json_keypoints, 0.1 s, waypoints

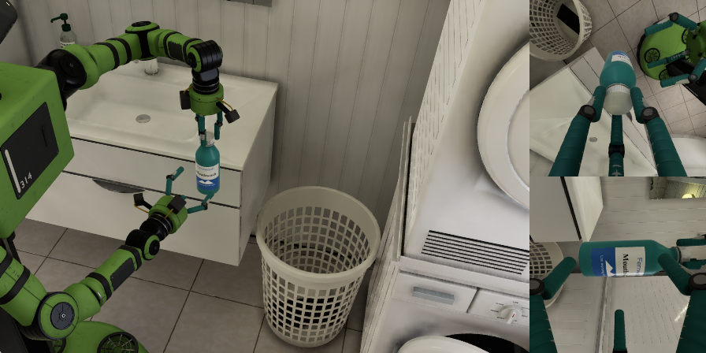R 347 281 100, 19 98 0, -49 10 86, 102. L 367 350 219, 0 0 -100, -4 -100 0, 36. Camera 741 -716 1088, -15 73 -66, 97 24 5
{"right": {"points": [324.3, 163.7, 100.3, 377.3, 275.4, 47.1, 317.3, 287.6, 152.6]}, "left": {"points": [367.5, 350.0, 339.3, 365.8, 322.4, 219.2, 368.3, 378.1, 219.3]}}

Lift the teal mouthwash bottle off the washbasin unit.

{"right": {"points": [324.5, 163.3, 101.9, 377.0, 275.1, 48.3, 316.9, 287.3, 153.7]}, "left": {"points": [370.2, 330.1, 340.4, 366.3, 307.2, 220.4, 373.0, 353.0, 220.4]}}
